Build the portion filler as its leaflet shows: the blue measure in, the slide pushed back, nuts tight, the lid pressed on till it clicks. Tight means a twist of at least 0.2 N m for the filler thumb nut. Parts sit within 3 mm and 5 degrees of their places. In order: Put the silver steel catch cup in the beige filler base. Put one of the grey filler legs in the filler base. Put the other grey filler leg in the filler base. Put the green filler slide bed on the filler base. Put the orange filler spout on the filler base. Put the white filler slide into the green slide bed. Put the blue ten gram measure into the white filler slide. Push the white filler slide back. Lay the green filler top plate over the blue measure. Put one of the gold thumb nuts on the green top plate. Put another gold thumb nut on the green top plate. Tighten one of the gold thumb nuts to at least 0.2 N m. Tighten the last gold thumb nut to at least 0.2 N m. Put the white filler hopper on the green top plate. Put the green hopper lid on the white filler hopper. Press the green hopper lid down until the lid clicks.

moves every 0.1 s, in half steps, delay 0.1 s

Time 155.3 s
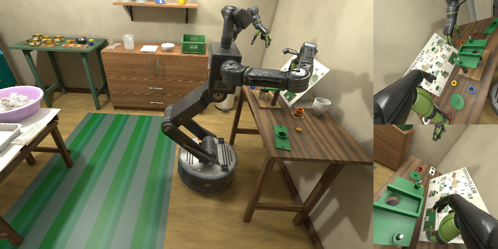C537 R666620541500600499533501594053t515513625i523581625m506581625r490540566l479539560e625589454 L636595624501600501415500553096t515508624i523398625m506398625r490460566l479461559e593598688

R514528459500524500500 L525530523500464500500
R521540444502534499500 L534544531500450500500
R524554428502544499500 L541552535500442500500
R529560416500550500500 L546554537502438499500
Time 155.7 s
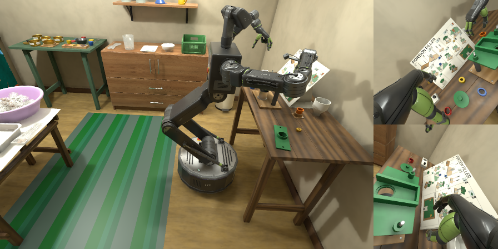C537 R670629530500600500555500583053t515513625i523581625m506581625r490540566l479539560e618593446 L644605631500600501402499522096t515508624i523398625m506398625r490460566l479461559e588600689

R530564414500552500500 L547554539502436499500
R531566418500552500500e461514465 L546556542500434500500
R526560428499546498500e471516476 L546558542500434500500
R522552440497538499500e479520482 L548558541502434499500
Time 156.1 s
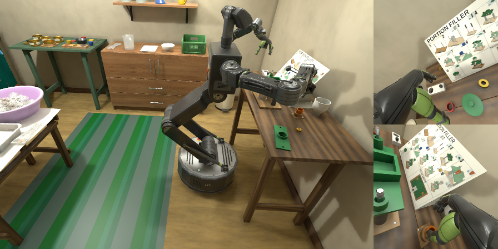C537 R677643513500600500582500557053t515513625i523581625m506581625r490540566l479539560e610597438 L654617640499600500404499473096t515508624i523398625m506398625r490460566l479461559e590602689

R514542459500526500500e489516491 L547556539502434499500
R509532476500514500500 L547558539502436499500
R502516489 L548558541502436499500
R499502496499502498500 L548558541502434499500
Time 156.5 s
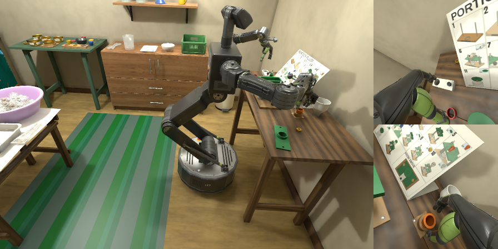C537 R679651506500600500589500546053t515513625i523581625m506581625r490540566l479539560e608600437 L665630648499600500427499432096t515508624i523398625m506398625r490460566l479461559e599607686

L545560540502434499500e549520477
R498498501 L545560540502436499500e545506478
L544560536502440499500e547498476
L538556532502446499500e541502478
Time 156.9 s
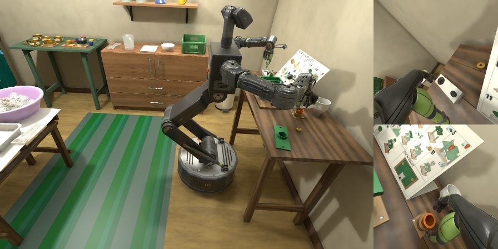C537 R679651506500600500589500545053t515513625i523581625m506581625r490540566l479539560e608600437 L675644657499600500467500406096t515508624i523398625m506398625r490460566l479461559e609609681

L527544523502462499500
L515532512502478499500
L504516505
L500502500500498500500
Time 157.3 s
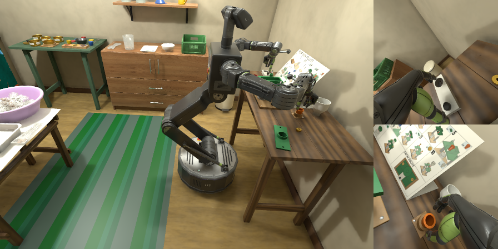C537 R679651507500600500589500545053t515513625i523581625m506581625r490540566l479539560e608600437 L679652661499600501486501401096t515508624i523398625m506398625r490460566l479461559e613611678

hold
hold
L497498499
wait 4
L498498501
R498498501
hold
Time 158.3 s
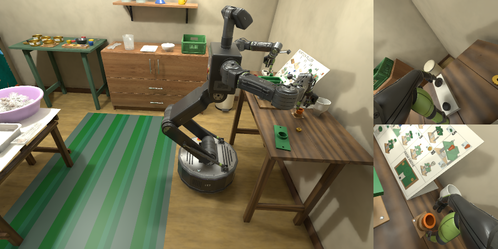C537 R679651507500600500589500545053t515513625i523581625m506581625r490540566l479539560e608600437 L679652661499600501486500401096t515508624i523398625m506398625r490460566l479461559e613611678

hold
hold
R498510501 L500496500
R498524501t500502500
R499528503t500506499i500497500m500498500r500500499l500500499
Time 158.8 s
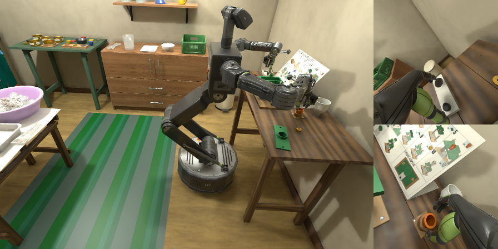C537 R679653507500600500589500545053t515513625i523581625m506581625r490540566l479539560e608601437 L680651661499600501486500401096t515508624i523398625m506398625r490460566l479461559e613611678

R499526503498500501500t500505500i500495500m500496500r501500500l501500500 L497498499
R498518501t500505500i500495500m500495500r500500501l501500500
R497508499t500503500i500495500m500495500r500500501l500500501
Rt500504500i500495500m500496500
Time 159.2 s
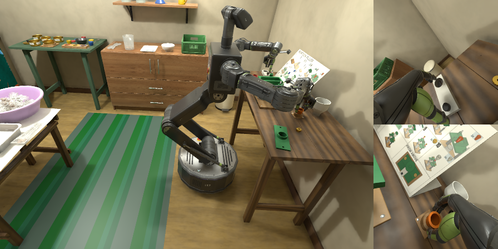C537 R679658507500600499589500545041t515519624i523576625m506576625r490540566l479539560e609603437 L680651661499600501486500401096t515508624i523398625m506398625r490460566l479461559e613611678

Ri500495500m500496500
Rt500503500i500495500m500496500
Rt500504500i500495500m500496500
Rt500504500i500495500m500496500
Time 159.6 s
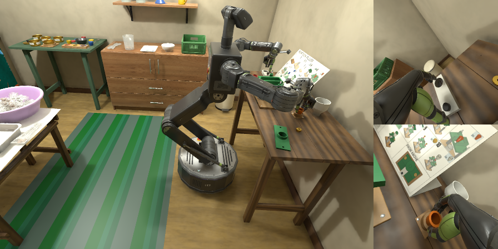C537 R679658507500600499589500545032t515522624i523570626m506570625r490540567l479539560e609603437 L679651661499600501486500401096t515508624i523398625m506398625r490460566l479461559e613611678

Rt500499500i501500500m500496500
Rt500501500i500499500m500501500
Rt500508498i500496499m500499499r500500499l500500499
Rt501514497i499493498m500496498r500500497l501500497
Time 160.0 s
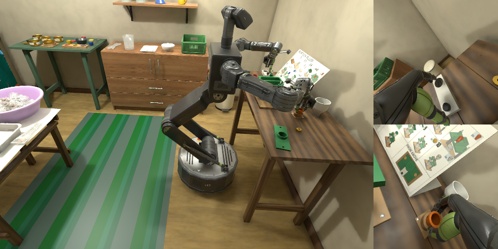C537 R679658507500600499589500545031t515523624i524568626m506570625r490540566l479539560e609603437 L679651661499600501486500401096t515508624i523398625m506398625r490460566l479461559e613611678

Rt501517496i499491498m500492498
Rt502515497r500500497l501500497
R499494498r500500497l501500497
R499488498r500500497
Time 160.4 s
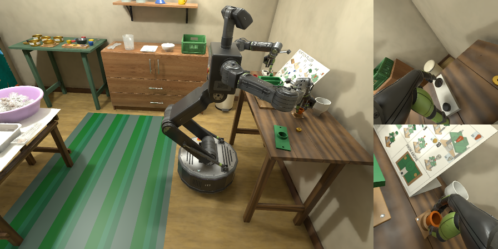C537 R679657507500600499589500545028t515525624i524567625m506568625r490540562l479539556e609603437 L679651661499600501486500401096t515508624i523398625m506398625r490460566l479461559e613611678

R498472501r500500497l500500498
R498454501r500500497l500500498
R498428501e497470499
R498406501r500501498l500501498e501460504
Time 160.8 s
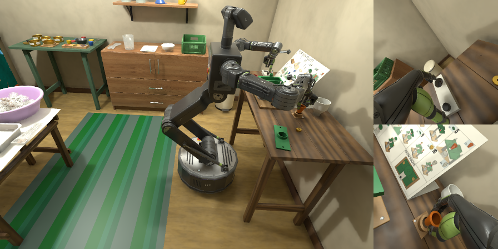C537 R679645507500600499589500545028t515525624i524567625m506568625r491540559l479539553e609599437 L680651661499600501486500401096t515508624i523398625m506398625r490460566l479461559e613611678

R496398508500502500500e505454509
R494398515501504502500
R490400527501506502500r499501499l500501499
R488406540500508500500
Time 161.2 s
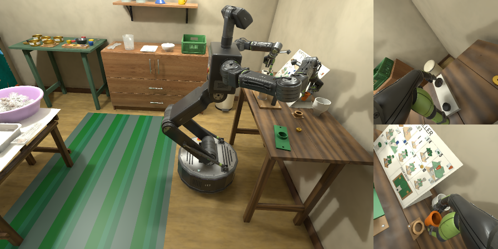C537 R678626511500600500590500543028t515525624i524567625m506568625r490541558l479540552e611589440 L679652661499600501486501401096t515508624i523398625m506398625r490460566l479461559e613611678

R484424558500514500500
R477444577500518500500r500501499l500501499
R471466588500520500500e539450561
R464482592499520498500
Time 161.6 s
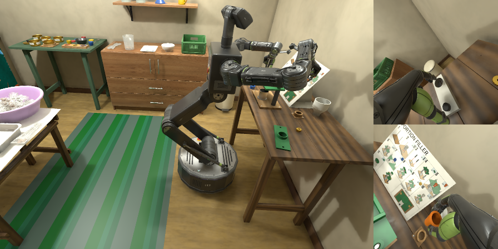C537 R674614527500600500595500531028t515525624i524567625m506568625r490542556l478542551e619579450 L680652661499600501486501401096t515508624i523398625m506398625r490460566l479461559e613611678

R449488587499522498500
R435488577499524498500
R422488564499524498500
R412490553499522498500
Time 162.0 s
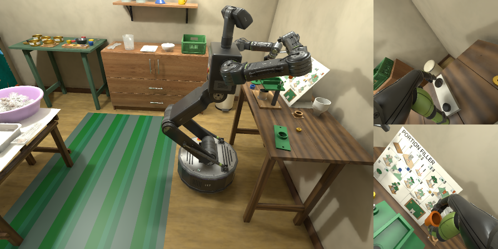C537 R659611546502600499599498512028t515525624i524567625m506568625r490542556l478542551e625570465 L680652661499600501486500401096t515508624i523398625m506398625r490460566l479461559e613611678

R406494540499522496500e501448559
R405502530499522496500e497448560
R412526526499520498500e504464562
R427546522499516498500e511482564
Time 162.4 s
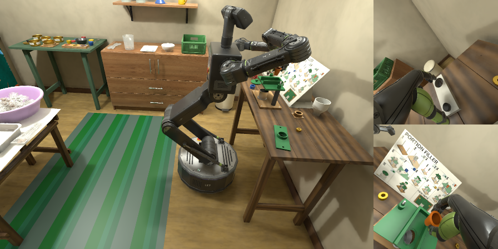C537 R642613553505600498600495499028t515525624i524567625m506568625r490542556l478542551e625560478 L679651661499600501486500401096t515508624i523398625m506398625r490460566l479461559e613610678

R458552512e513498546
R482546502
R493526498501502502500
hold
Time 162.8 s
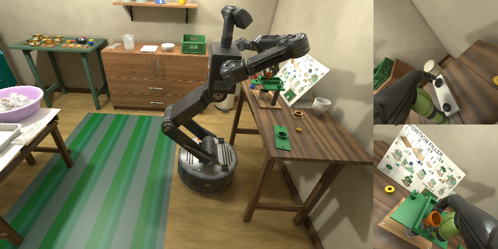C537 R637623554505600497600495494028t515525624i524567625m506568625r490542556l478542551e628560484 L680652661499600501486500401096t515508624i523398625m506398625r490460566l479461559e613610678

R497498499
hold
hold
hold
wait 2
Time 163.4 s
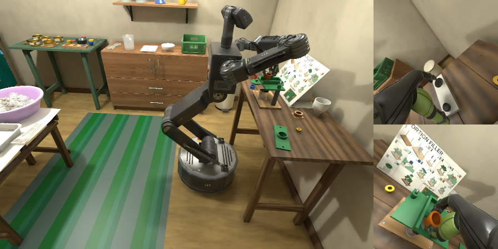C537 R637623555505600497600495494028t515525624i524567625m506568625r490542556l478542551e628560485 L679652661499600501486500401096t515508624i523398625m506398625r490460566l479461559e613610678

R499504498497500499500 L497510499
R499510496496500495500 L497526499
R497510497 L496538501501500497500
R497506497 L496544501t500499500i500502500m500501500
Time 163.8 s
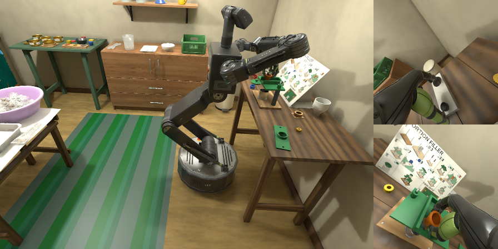C537 R637624554507600495600493494028t515525624i524567625m506568625r490542556l478542551e629560486 L679657661499600501486501401096t515508624i523398625m506398625r490460566l479461559e612612678

R499506498 L496540501t500494501i500501500m500503500
R499512498 L498532501t500495500i500502500m500505500
R497518497 L497518499t500495500i500504500m500505500
R497524497 L499506498t500502500m500505500
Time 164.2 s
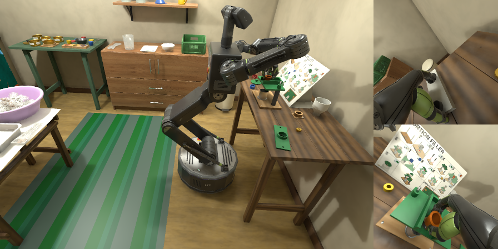C537 R637627554507600495600493494028t515525624i524567625m506568625r490542556l478542551e630562487 L679664661500600501486501401086t515503624i523402626m506403625r490460566l479461559e612615678

R497526499 Li501503500m500505500
R497524499 L497498499i501503500m500505500
R497516499 Li500503500m500505500
Lt500501500i500503500m500501500
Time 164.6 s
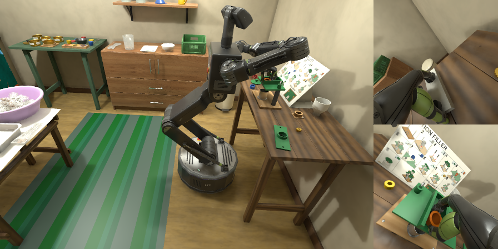C537 R637632554507600495600493494027t515525624i524567625m506568625r490542556l478542551e631564488 L679665662500600501486501401085t515507625i524406626m506408625r490460566l479461559e612615678

R499506496 Li500503500
Li500503500
Lt500497501i500499500m500501500
Lt500490502i500502500m500505500r500500499l500499499
Lt500484503i499505501m500508500r500500497l501500497
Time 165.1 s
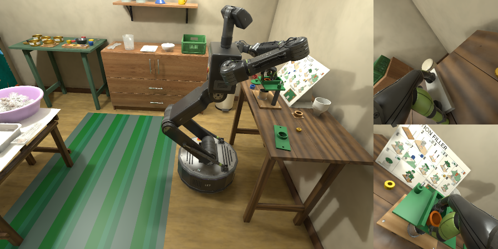C537 R637632554507600496600493494027t515525624i524567625m506568625r490542556l478542551e631564488 L679665662500600501486501401084t515507625i524407626m506408625r490460566l479461559e612615678

Lt500484503i499508501m500509500l501500497
Li499509501m500510500r500500497l501500497
Lt500489501m500511499r500500497l501500497
Rt502511498i499494499m500495498r500501500 L499498498r500500497
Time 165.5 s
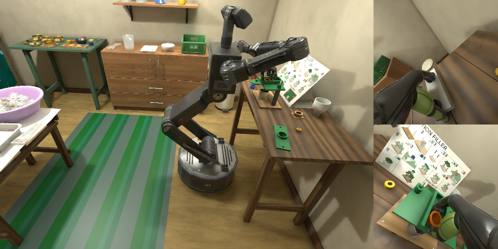C537 R637632554507600496600493494027t515525624i524567625m506568625r490542556l478542551e631564488 L679665662500600501486501401081t515503626i523407626m506407626r490460562l479461556e612615678

Rt501504499i500498499m500498499 L499494498r500500497l500500498
Rt500499500i500501500m500501500r500499500 L499488498
Rt500497500i500503500m500503500r500499500 L498472494t500488502i500507500r499499498l500499498
Rt500495500i500505500m500505500 L494454487500504500500
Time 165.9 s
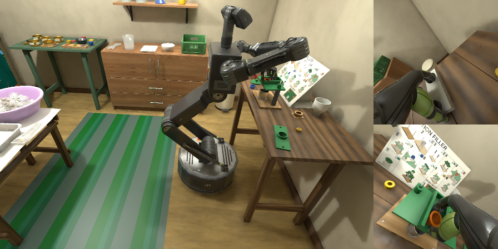C537 R637632554507600496600493494029t515524624i524568625m506570625r490542556l478542551e631564488 L679663661500600501486501401079t515503625i523409626m506409625r491460559l479461553e612614678

Rt500490500i500512500m500509500r500500503l500498504 L486438465500514500500
R497502497t500489500i499513500m500506500r500499504l500499503 L476430441501522502500m500508499r500499498l500499499e506468500
R497486497t500488501i499513501r500499507l501498505 L470432424501528504500e512446498
R498464494t500491501e494494500 L468438418501532504500e513436496
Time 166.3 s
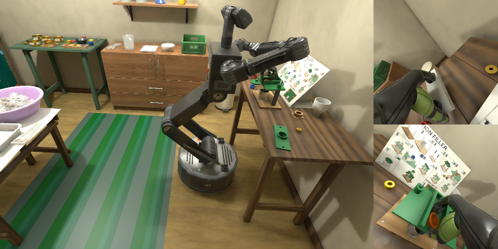C537 R637632554507600495600493494047t515516624i524578625m507578625r490541560l478540554e631564488 L675650653499600502474501403079t515503625i524409626m507409625r490459557l479459552e613607678

R501430485500498500500t500500501i500499500r500500504l500500502e474470467 L465442415501534504500r500498499l500499499e516434490
R507412470500494500500t500497500i501503500m500508500l500500502 L462444413501534504500e516436486
R516424442500486500500t500496500r500500502 L462446412502534506500e522438478
R526452413500480500500t500496500i500504500m500507500l501499502 L463448409504534505500e526440472
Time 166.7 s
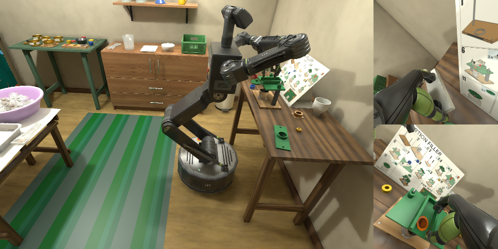C537 R639616548507600495600493499060t515509625i524585626m507584625r490541565l479539558e624559474 L666637633497600504448502415079t515503625i524409626m507409625r490457556l478458551e617593675

R531488397500478500500l500500502 L465450408503534503500e526438466
R533514392500476500500 L465450408501534504500e522426459
R529530393500476500500l500500501 L464448411501534504500e516414453
R524536395500478500500 L462448412503534503500e507406447
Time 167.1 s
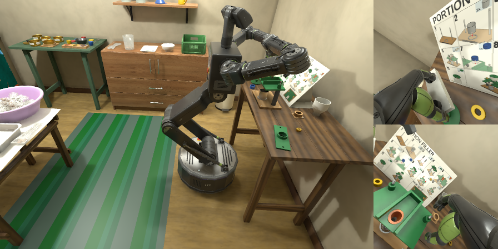C537 R645616528507600497599494515064t515507625i524586625m507587625r490541566l478539559e611574445 L660628616496600507430502429079t515503625i524409626m507409625r490457556l478458551e622577666

R515538394500476500500 L462448412503534503500e499402439
R508538392500476500500 L462450412503536503500e488402434
R502538392500476500500 L464448413503534503500e487414435
R496538394501476502500 L465450415503534503500e496438438
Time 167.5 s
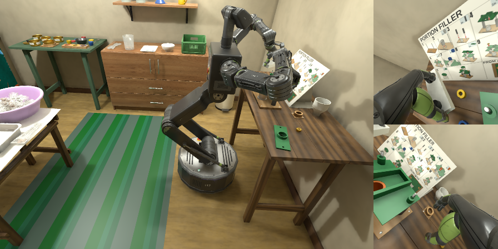C537 R647625504506600498595495532064t515507625i523586625m507587625r490540566l479539560e586592427 L651618597496599512414503449079t515503625i524409626m507409625r490457556l478458551e620557652

R486538395501476502500 L465450415503534501500e503456440
R478538396501476502500 L465452415503534501500e503464440
R472538398499476504500 L462458412503536501500e502468436
R466540400499478504500 L461466410503536501500e503472434
